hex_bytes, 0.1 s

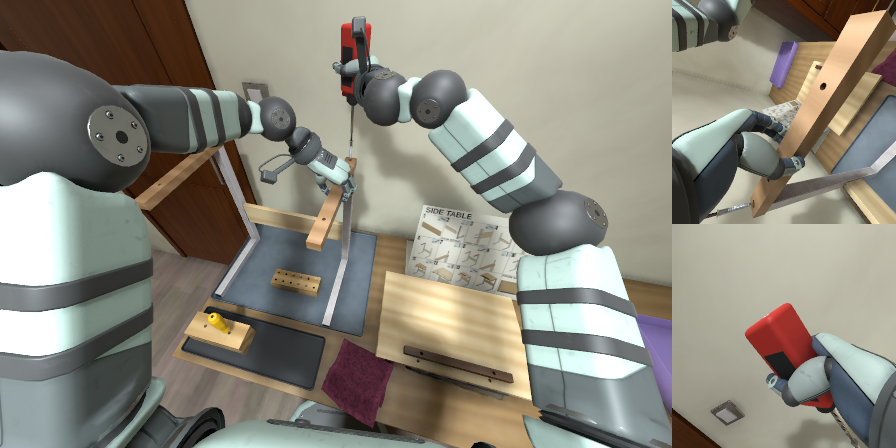R 9 127 550, -74 10 67, 67 -3 74, 6, tips 16 28 100, 17 50 102, 3 43 101, -10 50 101. L 0 339 398, 8 96 28, -96 0 29, 26, tips 13 -20 105, 20 -59 106, 5 -59 105, -8 -36 47. Base. Head 6 48. Camera 822, 0 74 67, 100 0 0

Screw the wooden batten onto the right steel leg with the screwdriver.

800800800800800800FFF800800800800800800800800800800800800800800800800800800DEE800800800800800800800800800800800800800800800800800
